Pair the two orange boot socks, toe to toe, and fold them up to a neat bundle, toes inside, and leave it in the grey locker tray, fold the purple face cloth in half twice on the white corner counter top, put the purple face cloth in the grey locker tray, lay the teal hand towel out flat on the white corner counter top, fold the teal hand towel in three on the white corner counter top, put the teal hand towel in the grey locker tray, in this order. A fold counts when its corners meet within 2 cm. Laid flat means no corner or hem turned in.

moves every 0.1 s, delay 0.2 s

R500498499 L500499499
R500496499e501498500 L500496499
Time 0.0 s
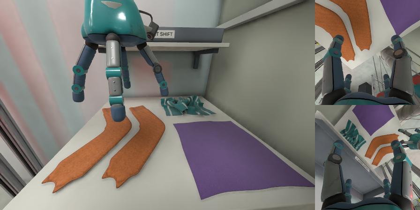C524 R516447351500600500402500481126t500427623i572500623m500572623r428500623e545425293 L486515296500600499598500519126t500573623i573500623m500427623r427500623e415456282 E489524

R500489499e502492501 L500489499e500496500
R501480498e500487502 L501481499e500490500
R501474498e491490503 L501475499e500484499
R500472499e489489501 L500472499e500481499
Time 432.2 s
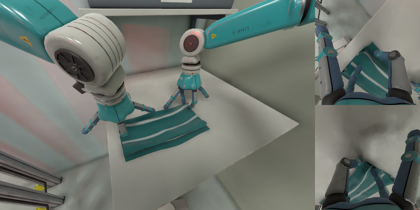C542 R529571331505599485533484407025t500482623i596500608m500519623r407500611e583489303 L474563300491597522462476589044t500529623i595500610m500471623r404500608e415477291 E494542

R500498498501500500500t500504500m500496500
R501497498503500500500t500505500m500495500
R501496498503500501500m500495500
R501496498503500501500t500505500m500495500
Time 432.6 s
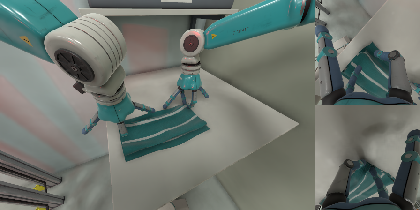C542 R529571330505599486533485407015t500487623i596500608m500515623r404500609e584489303 L474563300491597522462476589044t500529623i595500610m500471623r404500608e415477291 E494542

R501497498504500501500t500505500m500495500
R500497498504500501500t500505500m500495500
R500497498503500501500t500505500m500495500
Rt500505500m500494500
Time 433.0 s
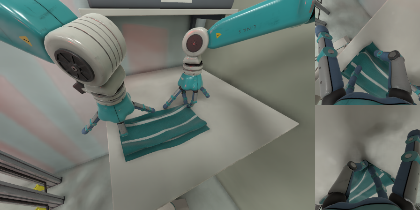C542 R530570330504600491533490406004t500493623i596500608m500510623r404500609e586488303 L474563300491597522462476589044t500529623i595500610m500471623r404500608e415477291 E494542

Rt500506499m500492501
Rt500507499m500491500
Rt500509496m500485495
Rt500519487i497500503m500470481r502500502
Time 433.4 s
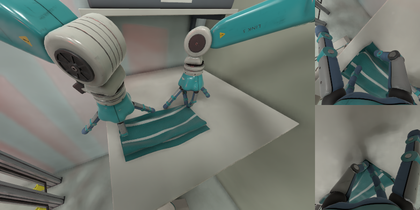C542 R530570330503600493533493406000t500495625i596500608m500508626r404500609e587487303 L474563300491597522462476589044t500529623i595500610m500471623r404500608e415477291 E494542

Rt500529477i495500504m500456465r504500504
Rt500532473i495500504m500453458r507500505
Rt500532474i495500504m500454459r506500505
Ri495500504r505500504
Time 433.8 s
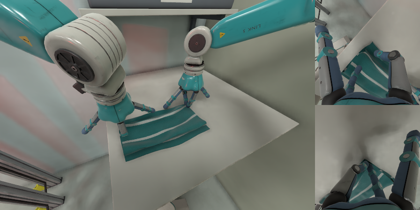C542 R530570330503600493533493406000t500495625i594500610m500506627r406500610e587487303 L474563300491597522462476589044t500529623i595500610m500471623r404500608e415477291 E494542

Ri494500504r506500504
Ri494500504r505500503
Ri494500504r503500502
R501499499i494500503r504500502
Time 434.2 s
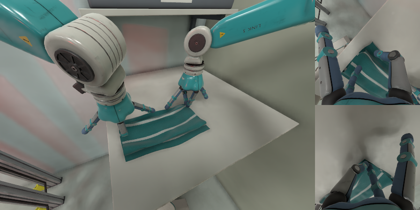C542 R530570330503600493533493406000t500495625i588500615m500505627r413500616e587487303 L474563300491597522462476589044t500529623i595500610m500471623r404500608e415477291 E494542

R501494497501500500500i494500503r505500503
R501488495r504500502
R501484493502500501500i495500502r504500502
R502483492
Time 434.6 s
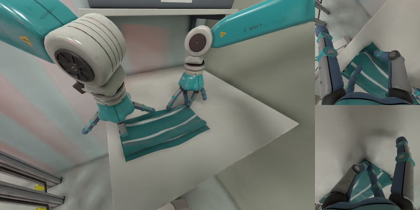C542 R530569329503600494533493406000t500495625i580500620m500505627r418500619e588487303 L474563300491597522462476589044t500529623i595500610m500471623r404500608e415477291 E494542

R503483489r503500501
R503483487501500500500
R503483484r502500501e511486499
R504484483501500500500r502500501
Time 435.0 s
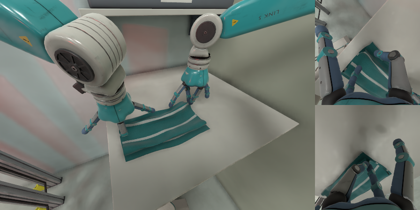C542 R531563326502600495533495406000t500495625i576500621m500505627r422500621e592482303 L474563300491597522462476589044t500529623i595500610m500471623r404500608e415477291 E494542

R505486482501500501500
R505488481502500501500
R505489481502500501500
R505490481502500501500
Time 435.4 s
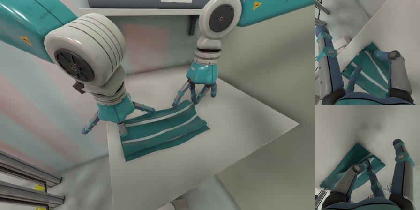C542 R532556319501600497533497406000t500495625i576500621m500505627r424500622e597477302 L474563300491597522462476589044t500529623i595500610m500471623r404500608e415477291 E494542

R503493487
hold
hold
hold
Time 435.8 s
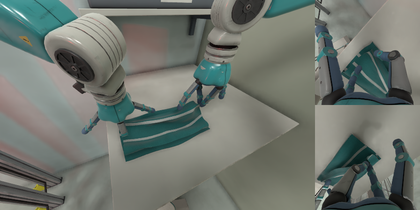C542 R534553312500600500533500406000t500495625i576500621m500505627r425500622e602475300 L474563300491597522462476589044t500529623i595500610m500471623r404500608e415477291 E494542

hold
L500501502497502499500t500498500m500503500
L500504506494504498500t500490500m500510500
L499506507492505497500t500494498i500500499m500509497r501500501
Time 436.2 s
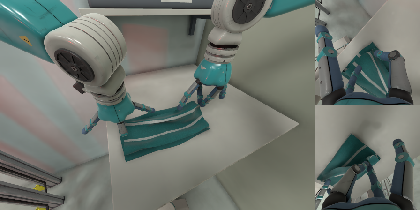C542 R534553312500600500533500406000t500495625i576500621m500505627r425500622e602475300 L474563300491597522462476589044t500529623i595500610m500471623r404500608e415477291 E494542

L500506506492505497500t500499500i501500499m500502500r501500500
L500506505493504497500t500499500m500502499
L500507505494503498500t500489496i501500499m500515494r501500501e500501500
L500507503496502498500t500499501i502500498m500501501r498500498e501503500
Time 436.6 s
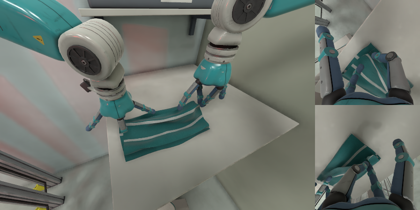C542 R534553312500600500533500406000t500495625i576500621m500505627r425500622e602475300 L474566303495599512467487593030t500523622i594500611m500479622r404500609e413478290 E494542

L500507502497502499500t500500501m500499501
R500498499 Lt500494498i501500499m500509497r499500499
Lt500499501i503500497m500498502r497500497
L500499499t500495498i502500498m500507497r498500498
